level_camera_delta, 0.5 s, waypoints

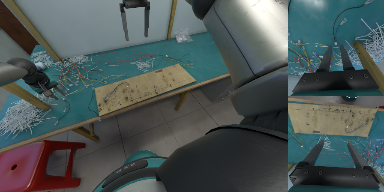R -33 192 475, 0 100 0, -93 0 -37, 80. L -477 438 318, -20 97 17, -63 0 -77, 27. Camera 1227, 0 81 59, 100 0 0

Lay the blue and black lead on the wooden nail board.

R500500500 L492536507
